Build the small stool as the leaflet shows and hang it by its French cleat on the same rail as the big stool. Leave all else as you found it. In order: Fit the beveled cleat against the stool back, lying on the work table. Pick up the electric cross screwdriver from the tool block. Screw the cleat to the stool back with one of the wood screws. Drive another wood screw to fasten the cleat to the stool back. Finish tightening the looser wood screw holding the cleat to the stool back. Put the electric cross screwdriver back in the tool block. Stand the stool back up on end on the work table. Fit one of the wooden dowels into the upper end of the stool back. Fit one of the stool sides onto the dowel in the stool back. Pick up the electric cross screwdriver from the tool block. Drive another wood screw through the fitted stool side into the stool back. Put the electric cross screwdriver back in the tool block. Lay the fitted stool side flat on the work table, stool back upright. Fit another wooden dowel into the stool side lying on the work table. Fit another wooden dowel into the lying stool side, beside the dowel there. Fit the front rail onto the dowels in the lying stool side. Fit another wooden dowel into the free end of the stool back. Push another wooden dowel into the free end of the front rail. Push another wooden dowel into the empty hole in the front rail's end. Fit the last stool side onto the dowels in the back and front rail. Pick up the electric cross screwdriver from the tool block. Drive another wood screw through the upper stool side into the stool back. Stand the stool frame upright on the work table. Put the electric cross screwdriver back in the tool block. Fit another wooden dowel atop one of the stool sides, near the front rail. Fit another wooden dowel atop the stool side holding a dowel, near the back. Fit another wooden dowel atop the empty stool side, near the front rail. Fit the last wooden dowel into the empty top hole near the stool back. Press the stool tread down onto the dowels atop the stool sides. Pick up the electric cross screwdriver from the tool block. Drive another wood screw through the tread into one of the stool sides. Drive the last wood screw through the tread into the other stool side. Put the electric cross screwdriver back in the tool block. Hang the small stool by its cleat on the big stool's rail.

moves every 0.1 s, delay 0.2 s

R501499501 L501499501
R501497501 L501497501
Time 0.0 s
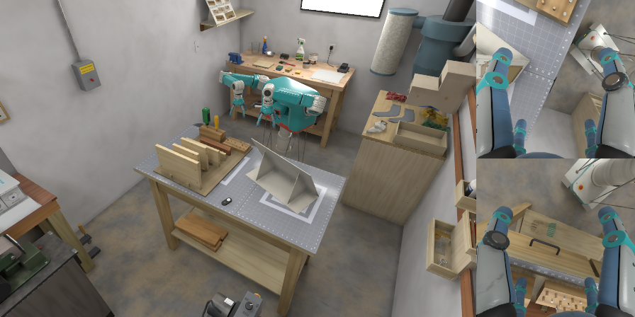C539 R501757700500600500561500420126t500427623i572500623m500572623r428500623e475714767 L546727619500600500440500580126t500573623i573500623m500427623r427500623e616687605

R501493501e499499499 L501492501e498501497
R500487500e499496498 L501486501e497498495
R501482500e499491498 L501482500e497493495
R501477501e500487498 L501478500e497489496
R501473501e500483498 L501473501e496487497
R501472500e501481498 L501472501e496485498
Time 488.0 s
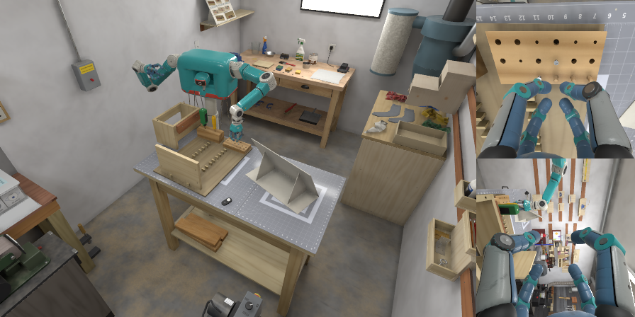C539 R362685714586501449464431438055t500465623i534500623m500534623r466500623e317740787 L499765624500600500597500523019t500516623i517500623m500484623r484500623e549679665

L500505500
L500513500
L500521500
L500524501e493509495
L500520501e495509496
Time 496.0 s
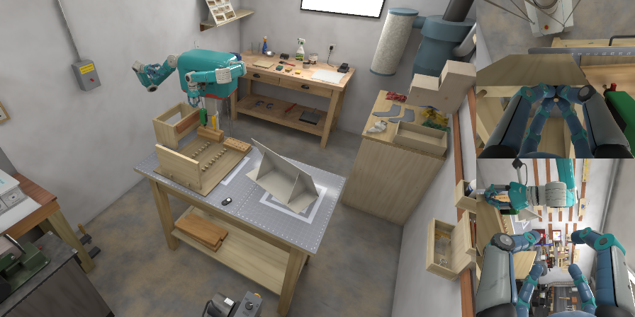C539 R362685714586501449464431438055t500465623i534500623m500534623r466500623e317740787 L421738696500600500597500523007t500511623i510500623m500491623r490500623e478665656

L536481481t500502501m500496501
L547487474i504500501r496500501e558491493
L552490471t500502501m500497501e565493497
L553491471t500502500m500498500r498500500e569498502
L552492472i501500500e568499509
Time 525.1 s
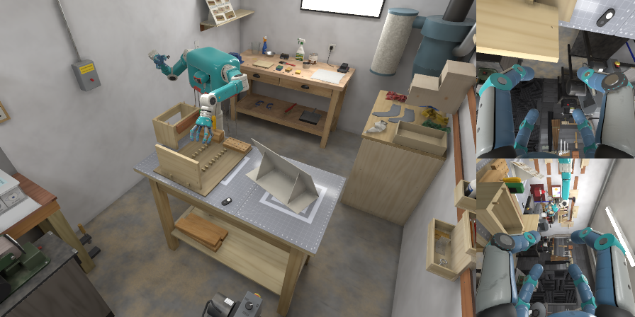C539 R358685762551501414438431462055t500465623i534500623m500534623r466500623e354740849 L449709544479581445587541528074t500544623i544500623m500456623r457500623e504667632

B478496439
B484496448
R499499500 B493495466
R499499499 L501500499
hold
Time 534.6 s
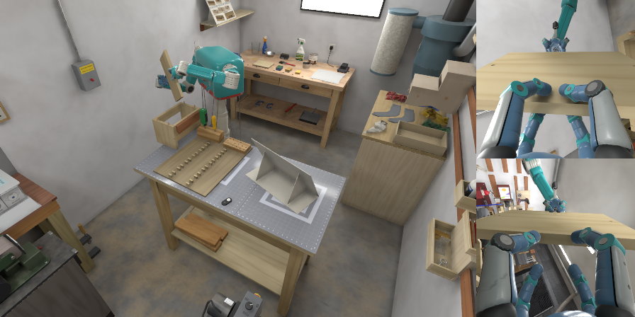C539 R369702726549453427423438488055t500465623i534500623m500534623r466500623e388757814 L395677684451547573577562512022t500515619i516500620m500479622r480500621e492663632

L501498499t499483490i470496478m496540460r539497465 B520505566
R501498500 Lt499483490i470496478m496540460r539497465 B522508565
Lt499483490i470496478m496540460r539497465 B522510559
Lt499483490i470496478m496540460r539497465 B521513552
Lt499483490i471496478m496540459r539497465 B520515547
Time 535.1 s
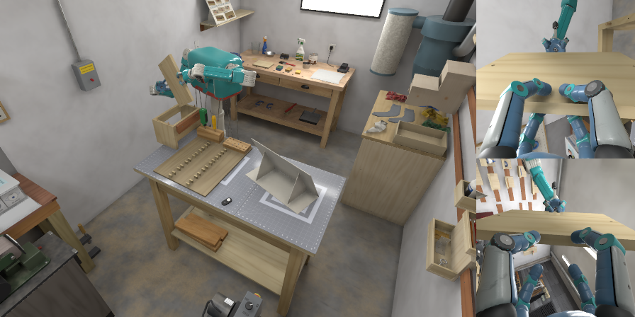C539 R375702699566453442428438469055t500465623i534500623m500534623r466500623e370757789 L412677666433547558572562531022t500515620i516500620m500479622r481500621e519663641

Lt499483490i471496478m496540459r539497465 B517517539
Lt499483490i471496478m495540459r539497465 B513519529
Lt499483490i471496478m495540459r539497465 B508521517
L500497502t499483491i471495479m495540459r539496465 B504522504
Lt498483491i471495479m495540459r539496465 B501523497
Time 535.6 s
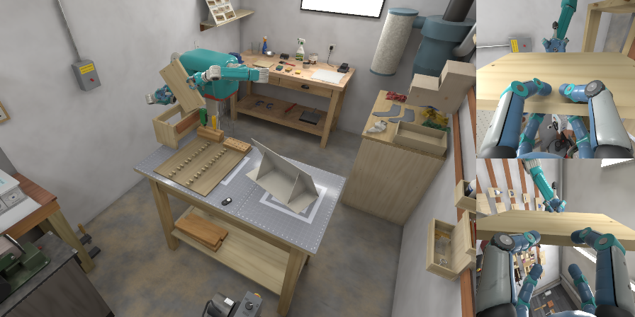C539 R384702674578453459438438453055t500465623i534500623m500534623r466500623e359757761 L428677651422547540562562548022t500515620i516500620m500479622r481500621e538663653

Lt498483491i471495479m495540459r539496465
Lt498483490i471495479m495540459r539496465
Lt498483490i472495479m495540459r539496465
Lt498483490i472495479m495540458r539496465
R500499501 Lt498484490i472495479m495540458r539496465
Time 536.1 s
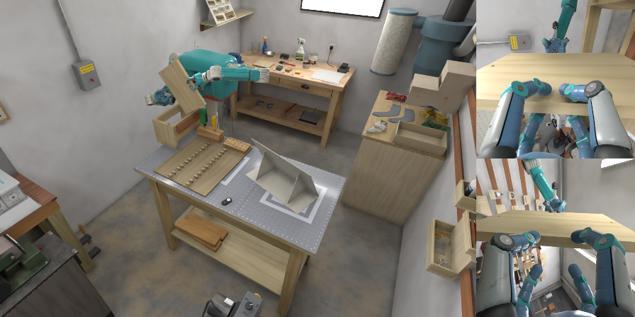C539 R384702673578453460438438452055t500465623i534500623m500534623r466500623e358757759 L427677650422547540562562548022t500515620i516500620m500479622r481500621e537663652

Lt498484490i472495479m495540458r539496464
Lt498484490i472495479m495540458r539496464
Lt498484491i472495480m495541458r539496465
Lt498484491i472495480m495541458r539496465
Lt498484491i472494480m495541458r539496465 B500500500
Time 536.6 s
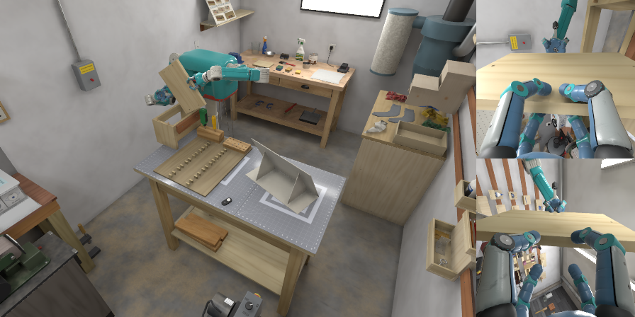C539 R384703673579453460438438452055t500465623i534500623m500534623r466500623e358757759 L428677650421547540562562548022t500515620i516500620m500479622r481500621e538663652

R503499500500500499500 Lt498484491i472494480m495541458r539496465
R507501498500500497500t500502500i498500500m500498500r502500500 Lt498484491i472494480m495540458r539496465
R512503497500501495500t500505499i492500499m500492498r508500499 Lt498484491i472494480m495540458r539496465
R517503496499501493500t500501500i499500500m500498500r501500500 Lt498484491i472494480m495540458r539496465
R518499495499501494500t500505499i494500498m500493498r506500498 Lt498484491i472494480m494540458r539496465
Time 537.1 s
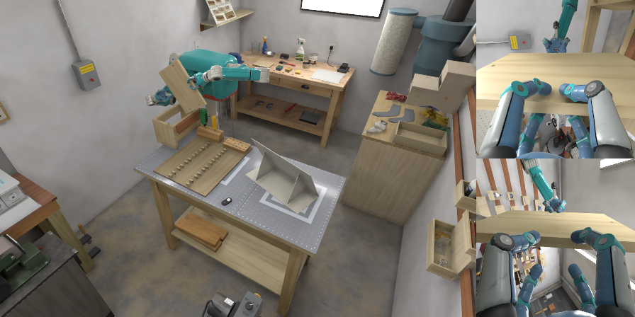C539 R386703672578451460437439452055t500466623i534500623m500534623r466500623e360757759 L428677650421547540562562548022t500515620i516500620m500480622r481500621e538663652

R517495494t500512496i483500494m500483494r517500494 Lt498484491i472494480m494540458r539496465
R514493494500500499500t500501500i497500500m500497500r503500500 Lt498484491i473494480m494540458r539495465
R510492495500500499500t500496501i506500502m500507502r494500502 Lt498484491i473494480m494540458r539495465
R506494498t500493503m500512504 Lt498484491i473494480m494540458r539495464
Ri506500502m500507502 Lt498484491i473494480m494540458r539495464
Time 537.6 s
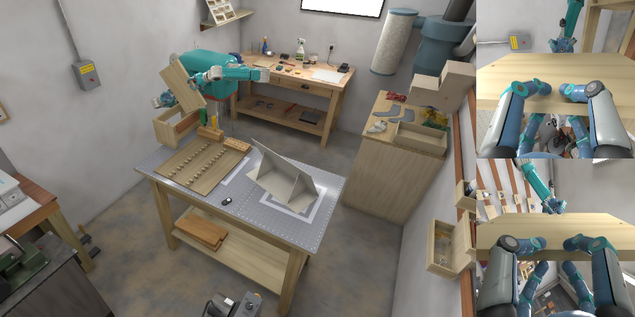C539 R394702669573445459432444453032t500475621i521500620m500520620r479500620e368758757 L428677650421547540562562548022t500515620i516500620m500480622r481500621e538663652

Lt498484491i473494481m495541458r539495465
Rt500503500i498500501m500497500r501500501 Lt498485491i473494481m495541458r539495465
Rt500511500i489500500m500488500r510500501 Lt498485491i473493480m494541458r539495464
Rt500513500i487500500m500487500r511500501 Lt498485491i473493480m495541458r539495464
Rt500513500i487500500m500487500r513500500 Lt498485491i473493480m495541457r539495463
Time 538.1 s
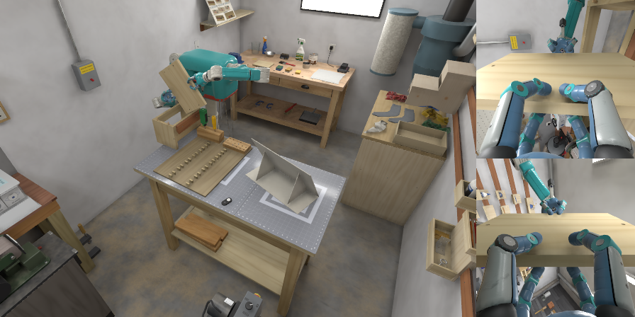C539 R395701668573445459431444453048t500469624i531500623m500531623r469500623e369758756 L428677650421547540562562548022t500515620i516500620m500480622r481500621e538663652

Rt500507497i489500496m500489496r511500496 Lt498485491i473493480m495541457r539495464
Rt500518489i474500484m500473483r527500484 Lt498485491i473493480m495541457r539495465
Rt500528479i462500468m500461467r539500468 Lt498485491i473493480m495541457r539495464
Rt500531476i460500463m500459462r541500463 Lt498485491i473493480m494540458r539495463
Ri460500462m500459462 Lt498485492i473493481m494540458r539495464
Rm500459461 Lt498485491i473493480m495541457r539495464
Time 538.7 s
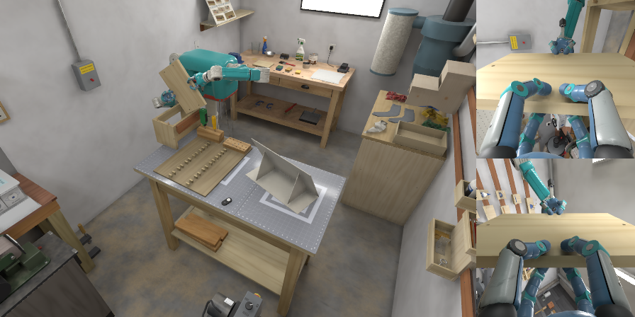C539 R396701668573445459431444453022t500483622i518500623m500518623r482500623e369758756 L428677650421547540562562548022t500515620i516500620m500480622r481500621e538663652

Lt498485491i473493480m495541457r539495464
Rt500529478m500459462 L501498501500500500500t499487493i476494484m495539464r536495470
Lt499494498i489498495m498520489r518498491
Lt500501500i501500500m500499500r499500500
Lt500502500i502500500m500498500r498500500
Lt500503500i503500500m500497500r498500500
Lt500503500i504500500m500497500r497500500
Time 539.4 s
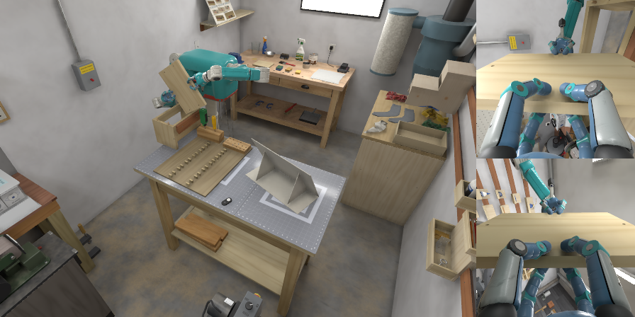C539 R395701668572445459431444453021t500483622i518500622m500518623r482500623e369758756 L428677650422548540562562548024t500517621i516500620m500479622r479500622e538663652

Lt500506500i507500501m500495500r495500500
Lt500508501i509500502m500495500r495500501
Lt500508501m500497500
Lt500507502r498500501
L501499501t500503501m500499501r498500501
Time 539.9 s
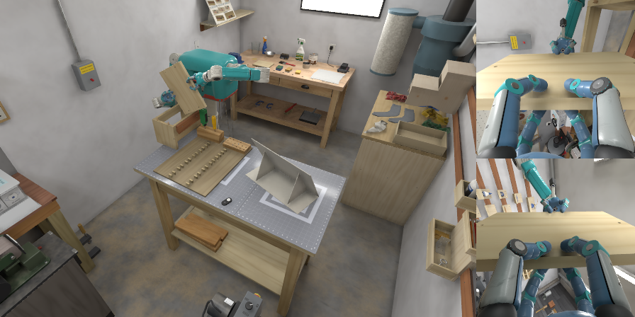C539 R395702668573446459432444453021t500484621i518500623m500518623r482500622e368758757 L428677650421547540562562548039t500525622i524500621m500473623r474500622e538663652

L505496499t500500501i502500501
L511492496t500499500m500498500r498500500e505504502
L518487495499502500500e508504504
Rt500528480m500459461 L523483495497504499500t500501500i502500500r498500500
L517480506492510498500t500501500m500499500
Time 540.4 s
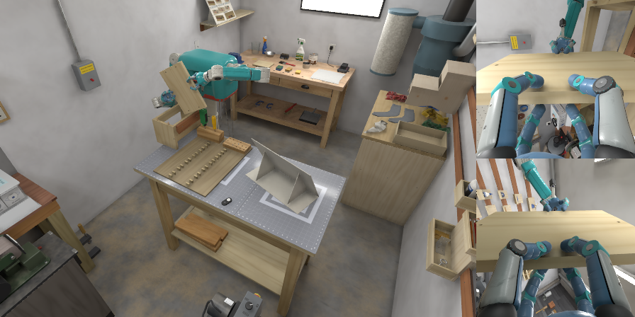C539 R395702668573446459432444453021t500484621i518500622m500518623r482500622e368758756 L430675649421547540562562548046t500530623i529500623m500471623r471500623e539663653

L507480520487517496500t500501500m500498500r498500500
R498498503501499498500 L497485528483521495500i501500500m500499500
R494498505505498497500 L490490529481523495500t500501500i501500500m500499500
R489497509512495495500 L486499524481524494500m500499500
R483497514518493492500i459501461m500459460r540501464 L482509517481524494500t500502500i502500500m500498500r499500500e459491486
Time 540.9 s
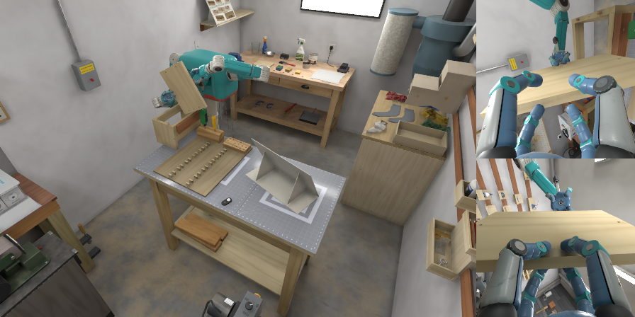C539 R395702668573446459432444452021t500484621i518500623m500518623r482500622e368758757 L436667654434559547573565521049t500531623i531500623m500469623r469500623e536660652

R478499518523491491500 L477518512481524494500t500501500e456493487
R475500519527490490500 L475524508481524495500t500501500r498500500e454496489
R475503519528489490500 L474527506481524495500r499500500
R476507517529489489500 L474527506481524494500t500501500i501500500m500499500r498500500
R479511516528489489500 L475527506481524494500
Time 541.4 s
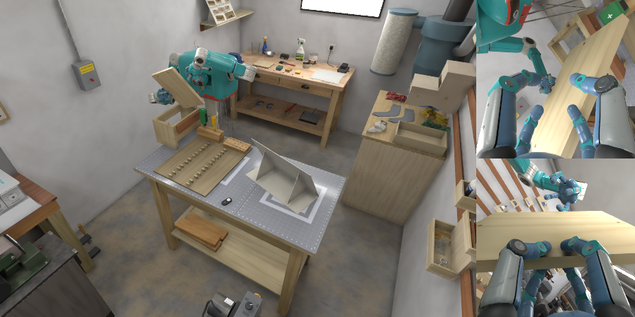C539 R385702675574456450436475427021t500484621i518500623m500518623r482500622e354758767 L426674662464581545576554464052t500533623i533500623m500467623r467500623e513656645

R480516515528489489500 L475528506481524495500t500502500i502500500m500499500
R482519515529488489500 L475528506481524495500t500501500i501500500m500499500
R482521514529488490500 L475527507480524495500e459496507
R482521513528489490500 L477524506482521496500
R482521513527490490500 L481521505485518496500
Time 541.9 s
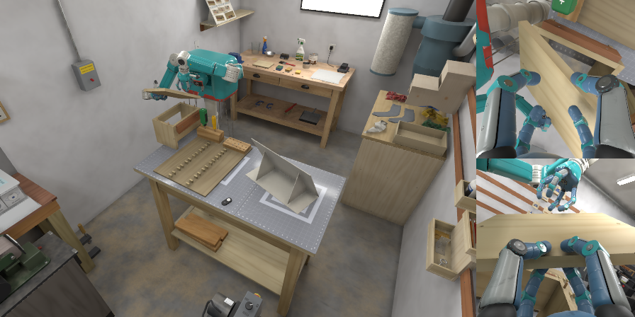C539 R373712683579473445453530417021t500483622i518500623m500518623r482500622e337753780 L413690664490597524552526419055t500535623i534500623m500466623r466500623e488657644

R487523510521492492500 L488516504489514497500
R493524506512495494500 L493509503493509498500
R498516503505498496500i459501461r540501464 L497503502496504499500
R501505501i459501460r540501464
Ri459501460r540501464
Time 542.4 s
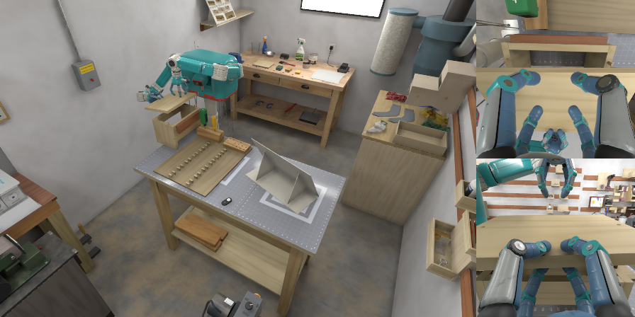C539 R364726688585486449472569434022t500483622i518500623m500518623r482500622e329748786 L404701665501600501525501403055t500535623i534500623m500466623r466500623e473656647

Ri459501460r540501464
Ri459501460r540501464
Ri459501460m501459460r540501464
Ri459501460m501459460r540501464
R501496501i459501460m501459460r540501464
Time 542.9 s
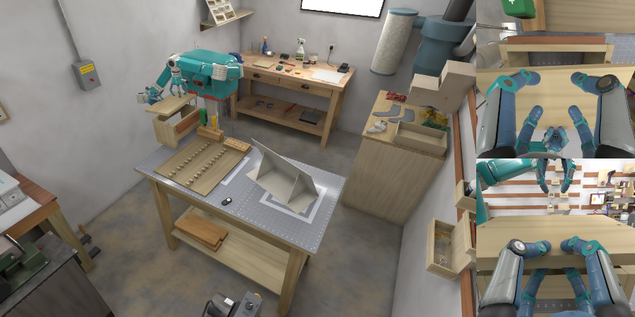C539 R364728688585486449473571435022t500483622i518500623m500518622r482500622e329748787 L403701665501600500525499403055t500535623i534500623m500466623r466500623e473656647

Ri459501461m501459460r540501465
Ri459501461m501459460r540501465
Ri459501461m501459460r540501465
Ri459501461m501459460r540501465
R502498501499500499500i459501460m501459460r540501465
